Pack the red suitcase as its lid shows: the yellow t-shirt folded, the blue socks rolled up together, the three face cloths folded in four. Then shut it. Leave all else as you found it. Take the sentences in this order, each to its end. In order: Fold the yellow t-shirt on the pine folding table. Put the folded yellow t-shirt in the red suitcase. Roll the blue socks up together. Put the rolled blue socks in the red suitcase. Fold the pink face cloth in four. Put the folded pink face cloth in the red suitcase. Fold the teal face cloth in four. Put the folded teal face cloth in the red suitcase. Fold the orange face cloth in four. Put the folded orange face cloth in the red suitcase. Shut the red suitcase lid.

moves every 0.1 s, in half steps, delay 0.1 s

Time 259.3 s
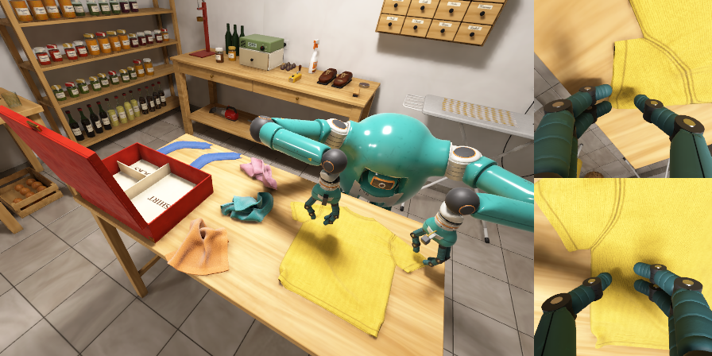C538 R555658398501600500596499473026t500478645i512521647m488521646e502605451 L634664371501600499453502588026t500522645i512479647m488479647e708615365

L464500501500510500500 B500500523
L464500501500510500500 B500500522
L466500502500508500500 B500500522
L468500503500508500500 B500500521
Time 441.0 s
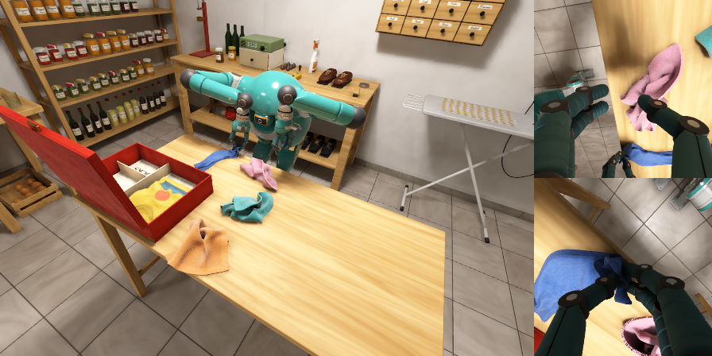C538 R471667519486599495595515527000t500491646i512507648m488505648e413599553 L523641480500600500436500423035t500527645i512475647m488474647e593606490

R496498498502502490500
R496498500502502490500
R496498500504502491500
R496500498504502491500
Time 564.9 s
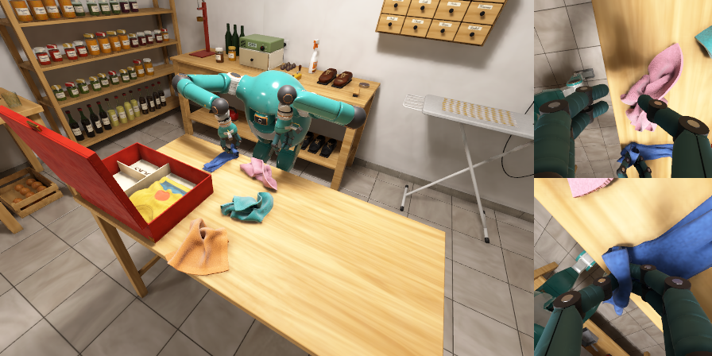C538 R465670515518598507409519463002t500490644i512509645m488511646e400607561 L523641480500600500436500423035t500527645i512475647m488474647e593606490

R502500501495500511500
R500502500496500509500
R500502500496500509500
R502500501496500509500i500491496
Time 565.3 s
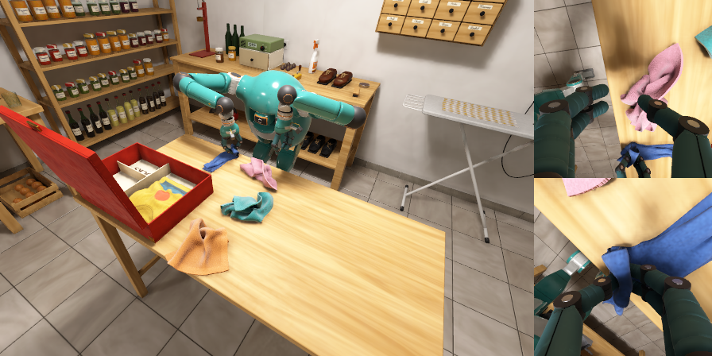C538 R465670515510599504408511462002t500491644i512509645m488511646e402605559 L523641480500600500436500423035t500527645i512475647m488474647e593606490

R502500501497500507500
Rm500488495e505492498
hold
hold
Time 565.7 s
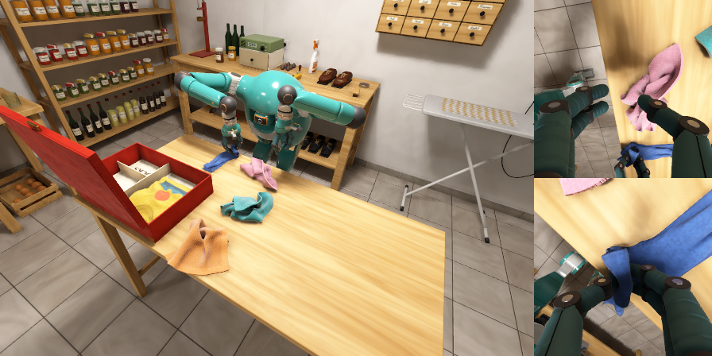C538 R466670515505600502408505462002t500491644i512509645m488511646e404603558 L523641480500600500436500423035t500527645i512475647m488474647e593606490

R495498497
R491496496501500498500t500506497i500498499m500495498
R489496495t500491500i500510501m500507500
R489498495501500498500t500482502i500518502m500515501
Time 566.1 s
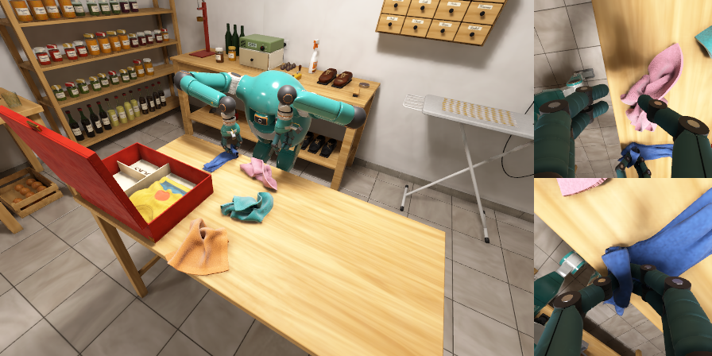C538 R465669514505600502408506462003t500490644i512509645m488512646e403603559 L523641480500600500436500423035t500527645i512475647m488474647e593606490

R489498495501500498500t500481502i500518501m500516501
R490498498501500498500t500487501
R490498498502500496500t500495500i500504500m500505500
R491498496502500496500m500501500
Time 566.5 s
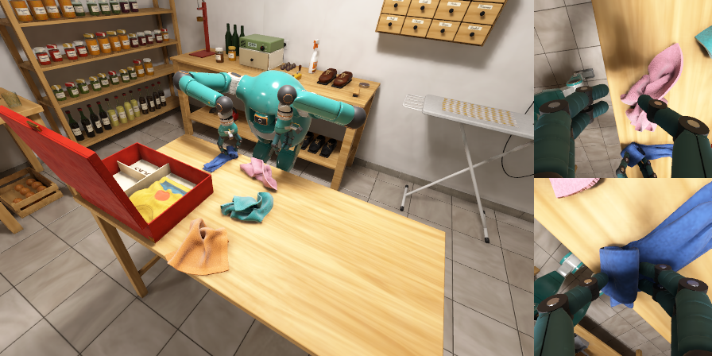C538 R462669514507600503408507462038t500472646i512527647m488527647e402603560 L523641480500600500436500423035t500527645i512475647m488474647e593606490

R491500496502500496500
R493500497502500496500
R493500497502500496500
R493498497502500496500
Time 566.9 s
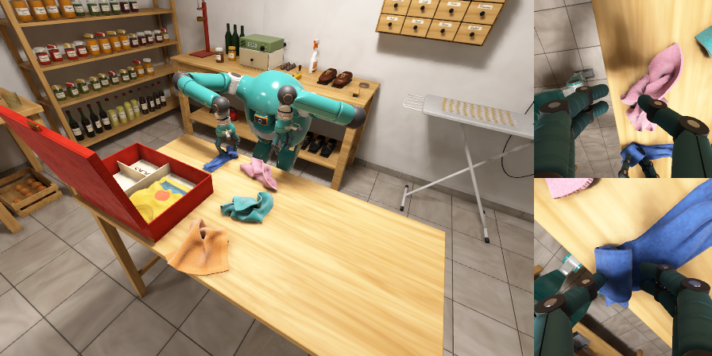C538 R461669513510599504408511462040t500471645i512528647m488528647e401605561 L523641480500600500436500423035t500527645i512475647m488474647e593606490

hold
hold
hold
hold
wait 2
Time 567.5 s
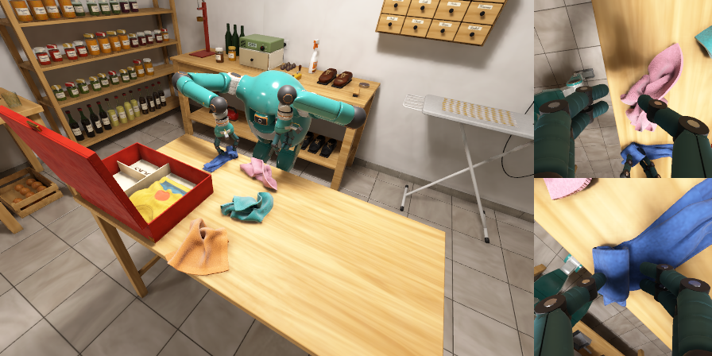C538 R460669512511599505408512462040t500471645i512528647m488528647e400605561 L523641480500600500436500423035t500527645i512475647m488474647e593606490

hold
R502498501496500509500
R504496502493500519500
R507494503489502528500
R509492504487502533500
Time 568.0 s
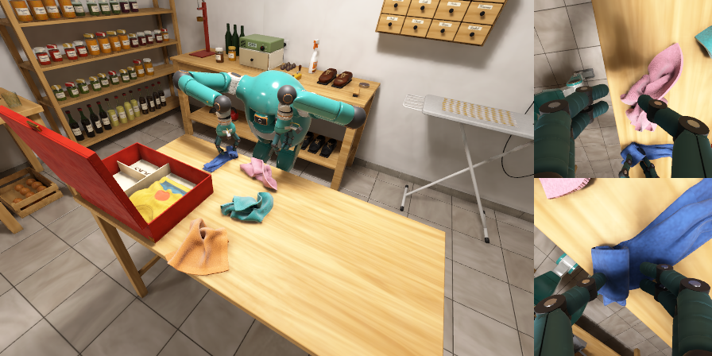C538 R460668513502600501407502462040t500471645i512528647m488528647e402603560 L523641480500600500436500423035t500527645i512475647m488474647e593606490

R509490504485502537500
R507492503487502538500e552458478
R506492505487502538500
R506492505485502537500
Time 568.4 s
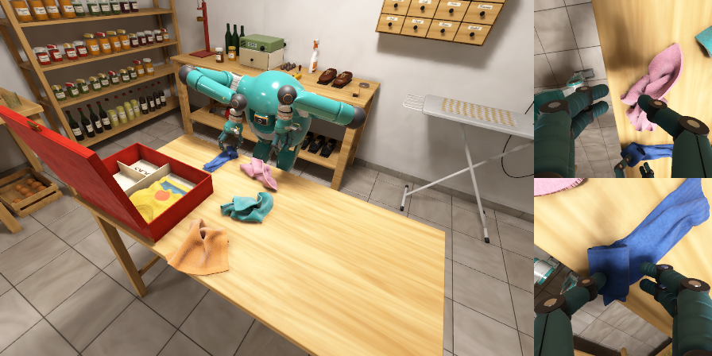C538 R461666513475596491410474465040t500471645i512528647m488528647e411595556 L523641480500600500436500423035t500527645i512475647m488474647e593606490

R507492503485502537500
R507494503486502535500
R507494503489500528500
R504496502493500521500
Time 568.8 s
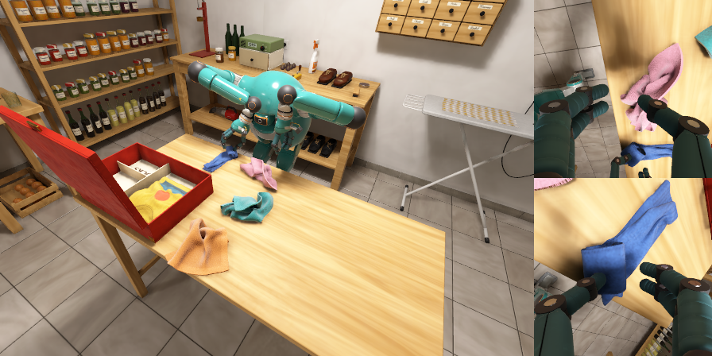C538 R462664514449584481421446470040t500471645i512528647m488528647e426589550 L523641480500600500436500423035t500527645i512475647m488474647e593607489

R502498501497502512500
hold
R500500500500500500500
hold
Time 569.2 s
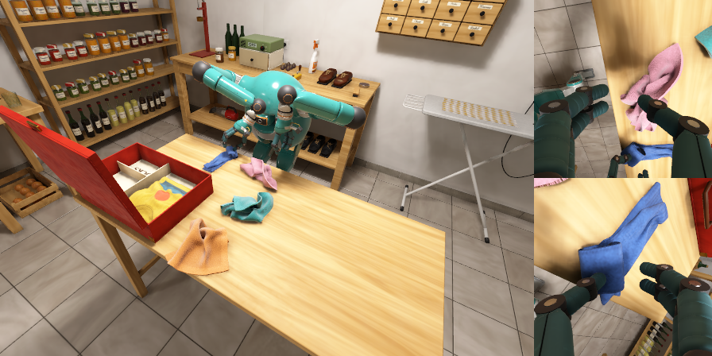C538 R462664514445581480424441472040t500471645i512528647m488528647e429588549 L523641480500600500436500423035t500527645i512475647m488474647e593607489

hold
R502502501t500504500i500496500m500495500
R504504500499502502500t500512500i500489500m500489500
R506504501t500505499i500496499m500496499
R506504501t500502500i500498500m500497500
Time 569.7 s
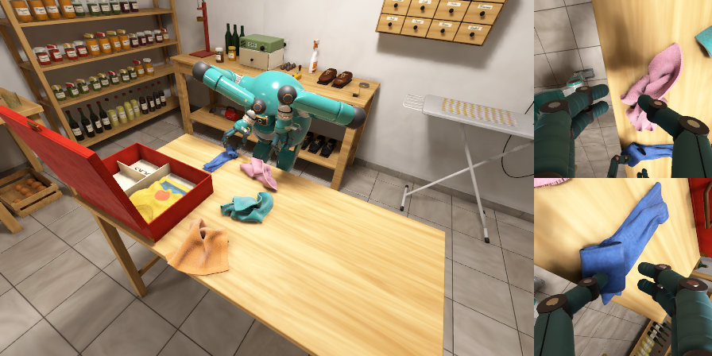C538 R463664514444581480424441472031t500475646i512524647m488524647e430589549 L523641480500600500436500423035t500527645i512475647m488474647e593607489

R505504503499502502500t500501500i500499500m500499500
R505504503t500508498i500493499m500494499
R505504503499502502500t500502500i500497500m500497500
R504504500t500502499i500498499m500497499
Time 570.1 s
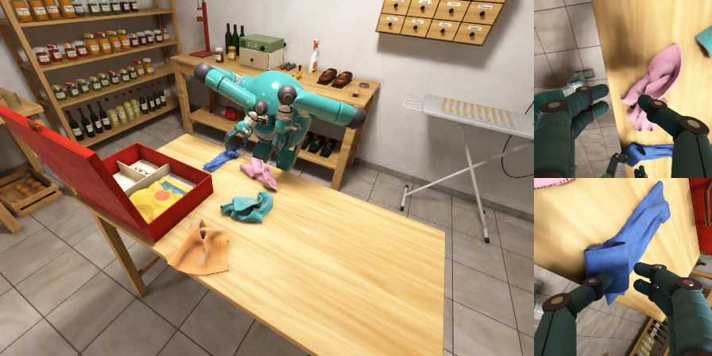C538 R464665514443580480425440474022t500480645i512520646m488519646e432589548 L523641480500600500436500423035t500527645i512475647m488474647e593607489

R504504500499500502500t500508498i500494498m500493498
R504504502499502502500t500501500i500499500m500499500
R504502502t500505499i500495499m500496499
Rt500498501i500501501m500501501
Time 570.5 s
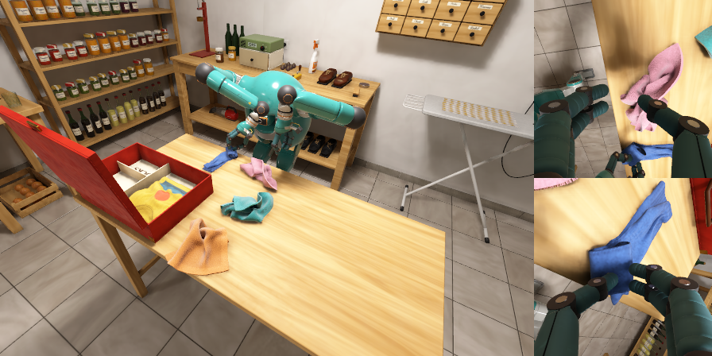C538 R465666514442579480425439475011t500486643i512515645m488514645e433590547 L523641480500600500436500423035t500527645i512475647m488474647e593607489

Rt500504499i500497499m500497499
Rt500496502i500503501m500503501
hold
Rt500493501i500505501m500506501
R500500500503500495500t500488501i500512501m500512501
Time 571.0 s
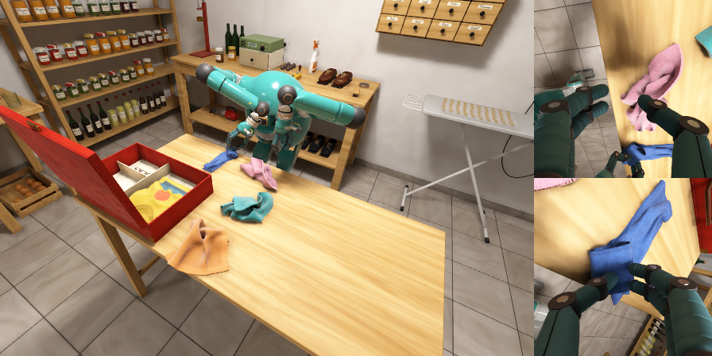C538 R465666514442579480425439475014t500484645i512515646m488515646e434590547 L523641480500600500436500423035t500527645i512475647m488474647e593607489

R498498499503500488500t500489500m500511500
R498498499505500485500i500508500m500508500
R498500499505500485500
R500500500505500485500
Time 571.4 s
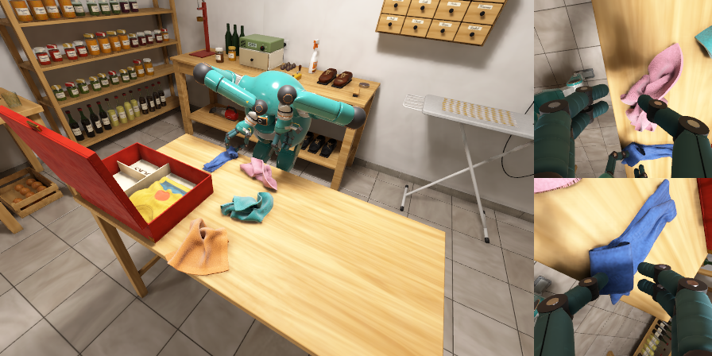C538 R465666514448583482421445474037t500472645i512526647m488526646e430590548 L523641480500600500436500423035t500527645i512475647m488474647e593607489

R500500500505500485500
R500500500505500485500
R502498501505500485500
R502498501505500485500
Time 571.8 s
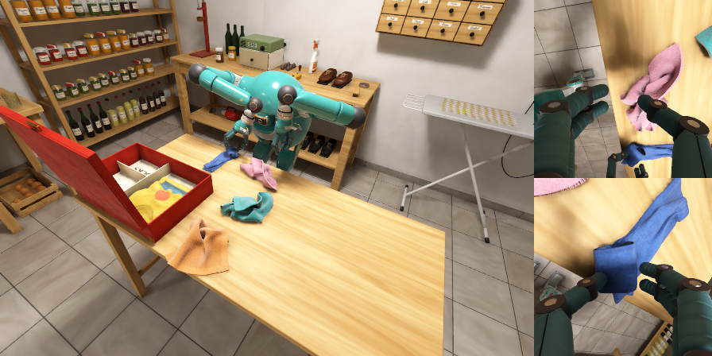C538 R465666515459590486415456472039t500471645i512528646m488528646e423592550 L523641480500600500436500423035t500527645i512475647m488474647e593607490

R502500501507500485500
R503500499507500485500
R503500499505500485500e481504509
R504500502505500485500
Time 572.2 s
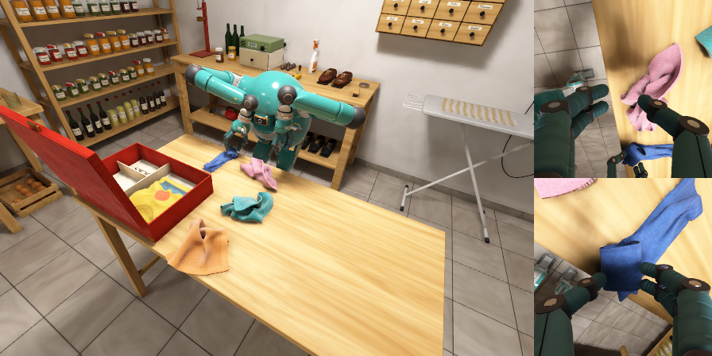C538 R466666515468594489411466470039t500471645i512528646m488528646e419593551 L523641480500600500436500423035t500527645i512475647m488474647e593607489

R507504503503500488500
R508518502502500496500
R510532502497500505500
R507528503
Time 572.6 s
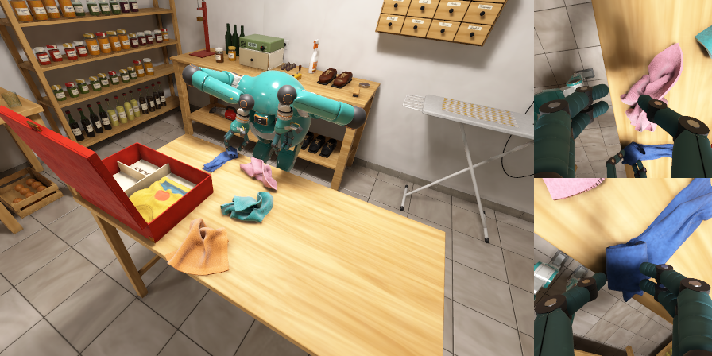C538 R468668515474596492409473470039t500471645i512528646m488528646e418595551 L523641480500600500436500423035t500527645i512475647m488474647e593606490

R504512502
hold
hold
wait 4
R500502500503500495500
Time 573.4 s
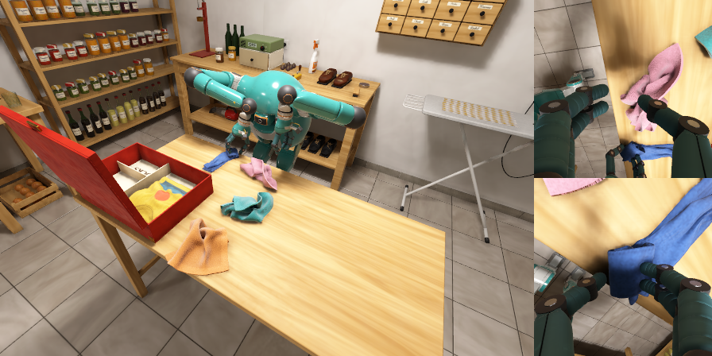C538 R468671515473596491409471470039t500471645i512528646m488528646e419596551 L523641480500600500436500423035t500527645i512475647m488474647e593606490

R498504499505500489500
R498504499504500486500
R498502499504500486500
R500504500505500485500
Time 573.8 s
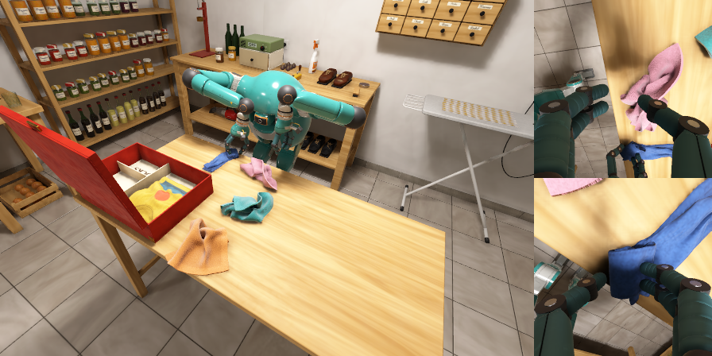C538 R468671515480598493407479469040t500471645i512528646m488528646e414598552 L523641480500600500436500423035t500527645i512475647m488474647e593606490

R498504499504500486500
hold
R500504500502500496500
hold
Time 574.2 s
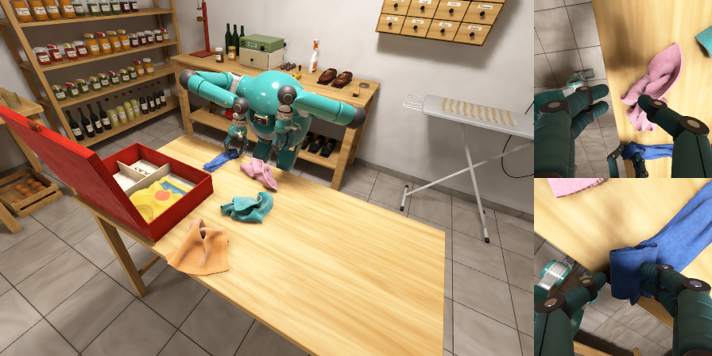C538 R468671515487599495406486469040t500471645i512528646m488528646e412600553 L523641480500600500436500423035t500527645i512475647m488474647e593606490

Rm500500501
Rt500505500i500495500m500496500
R498502499499500502500
R496504498m500495500
